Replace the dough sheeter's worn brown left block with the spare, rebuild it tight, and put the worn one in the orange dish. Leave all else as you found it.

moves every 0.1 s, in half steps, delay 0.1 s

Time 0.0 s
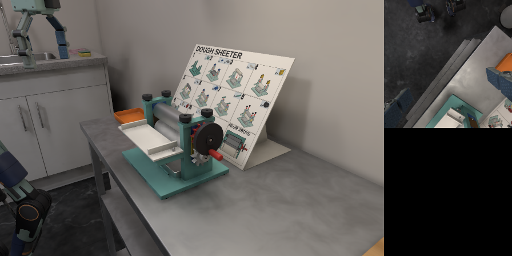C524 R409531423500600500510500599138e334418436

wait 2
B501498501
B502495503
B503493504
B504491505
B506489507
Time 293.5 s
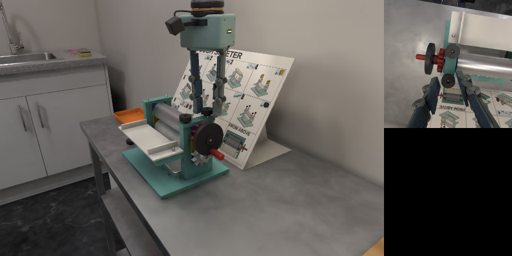C524 R510550388501600499412501547037e461431333

R502500499500390500500
R500500500500392500500
R497500499500392500500
R500500500500390500500
R500500500500388500500
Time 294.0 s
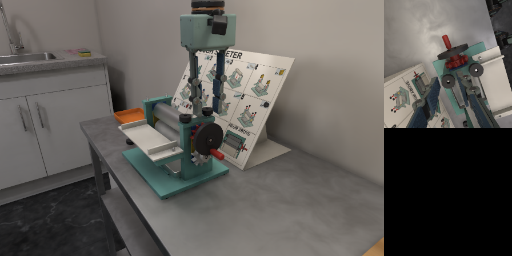C524 R510550387500600500415500448037e467433327

R500500500500392500500
R499500498500392500500e531518473
R500500500500392500500
R500500500500398500500
R500500500500436500500
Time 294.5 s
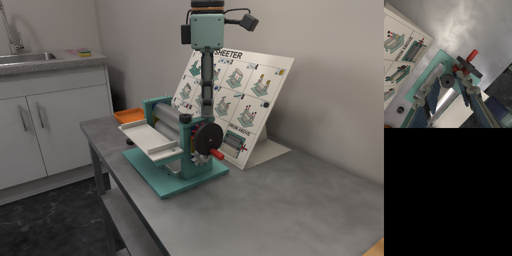C524 R510550387500600500503500400037e474437319

hold
hold
R499500503500500500500
R500500500500500500464
R500500500
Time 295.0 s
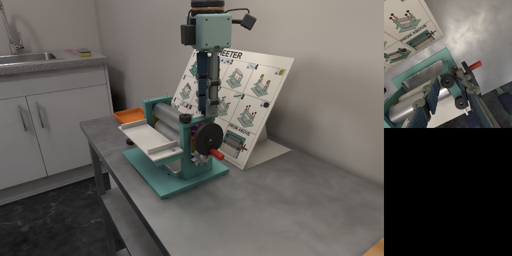C524 R510549387501600500532499405037e476438318

R500500500500506500500
R500500500500524500500
R501500497500548500500
R499500498500578500500
R500500500500598500500
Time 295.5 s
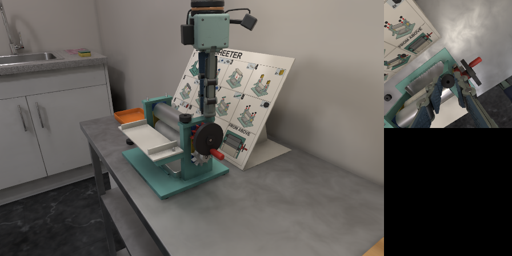C524 R510550387500600500513500401026e475437319

R500500500500610500500
R500500500500612500500
R500500500500610500500
R500502500500608500500
R500502500500610500500
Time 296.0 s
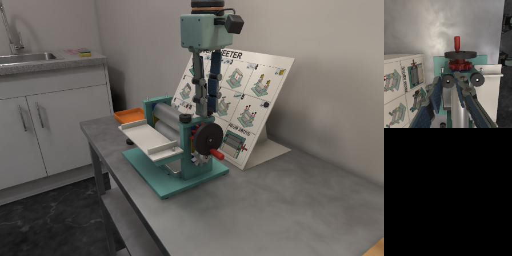C524 R510549387500600500424500435026e468433326

R500502500500608500500
R500502500500608500500e484494516
R500502500500610500500
R500502500500612500500
R500502500499610498500
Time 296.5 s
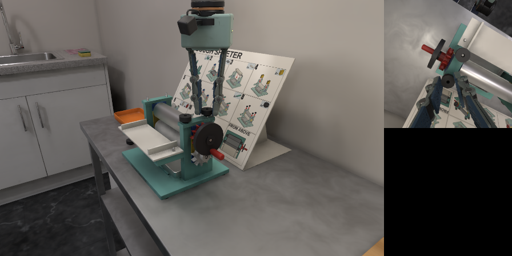C524 R509549387500600500406500534026e463431332

R502502499499608498500
R502502499500608500500
R502502499499610498500
R502502499499612498500
R502502499500610500500
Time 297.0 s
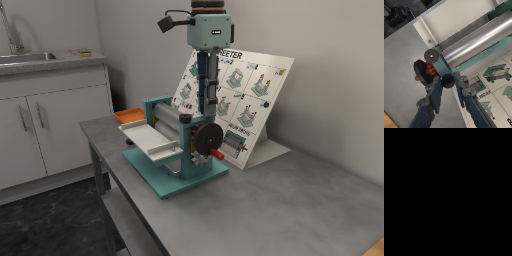C524 R509549388500600500482500598026e457430338

R502502499499610498500
R502502499499610498500
R502502499500610500500
R502502499500610500500e488502516
R502502499499608498500
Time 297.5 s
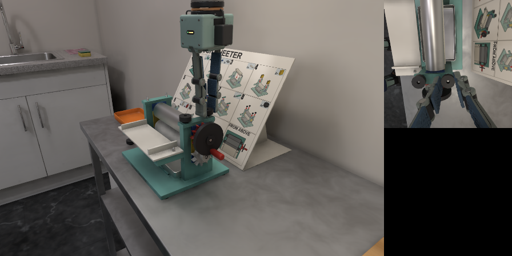C524 R509549388500600500577500564026e453429343

R502502499499608498500
R502502499499600498500
R502502499499564498500
R502502499499522498500
hold
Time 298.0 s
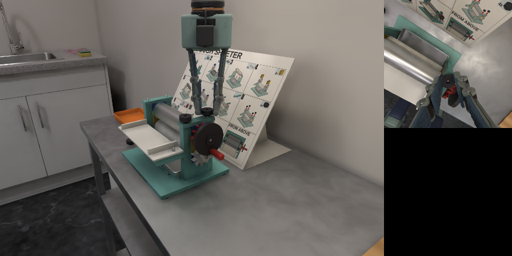C524 R509549388500600500598500481026e449430347

hold
R502502499499498498510
R502502499499494498500
R500502500499476498500
R498500501500452500500
